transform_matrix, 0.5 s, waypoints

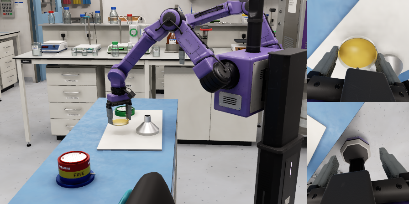R 508 -123 269, 0 0 -100, 0 -100 0, 94. L 467 414 73, 0 0 -100, -19 -98 0, 85. Camera -724 1392 606, 68 -68 -28, -71 -70 -1
right matrix: 1.000 0.000 0.000 0.508 0.000 -1.000 0.000 -0.123 0.000 0.000 -1.000 0.269; gripper: 0.094
left matrix: 0.983 -0.185 -0.001 0.467 -0.185 -0.983 0.001 0.414 -0.001 -0.001 -1.000 0.073; gripper: 0.085

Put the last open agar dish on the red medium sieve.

right matrix: 1.000 -0.001 0.000 0.508 -0.001 -1.000 0.000 -0.123 0.000 0.000 -1.000 0.269
left matrix: 0.983 -0.186 0.003 0.377 -0.186 -0.983 -0.002 0.576 0.003 0.002 -1.000 0.103; gripper: 0.079
